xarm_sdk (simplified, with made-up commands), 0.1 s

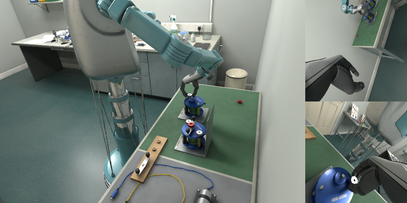R 339 -276 102, 0 1 -100, -76 65 0, 22, tips 14 28 125, 24 65 125, 6 65 125. L 459 297 210, 31 14 -94, -42 91 0, 11, tips 16 -28 124, 16 -65 125, 6 -43 74. Base. Camera -105 -1093 656, 24 81 -53, 94 -33 -9
right.set_servo_cartesian([338.6, -275.8, 101.6, 179.8, 0.3, -130.7])
right.set_gripper_position(193)
right.move_thumb(14.3, 28.4, 124.6)
right.move_index(23.9, 65.3, 125.1)
right.move_middle(6.4, 65.0, 125.4)
left.set_servo_cartesian([459.1, 297.4, 210.2, 179.9, 20.0, -155.1])
left.set_gripper_position(96)
left.move_thumb(15.6, -28.4, 124.2)
left.move_index(15.6, -65.4, 125.1)
left.move_middle(6.4, -43.0, 74.3)
base.move(0.0, 0.0, 0.0)

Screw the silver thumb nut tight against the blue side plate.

right.set_servo_cartesian([338.4, -275.3, 102.2, 179.9, -0.2, -103.6])
right.set_gripper_position(217)
right.move_thumb(14.3, 26.5, 124.1)
right.move_index(23.8, 66.5, 125.1)
right.move_middle(6.4, 66.3, 125.4)
left.set_servo_cartesian([458.9, 297.5, 210.3, 180.0, 20.0, -155.1])
left.move_thumb(15.5, -27.9, 124.2)
left.move_index(15.3, -64.6, 125.1)
left.move_middle(6.3, -42.9, 73.7)
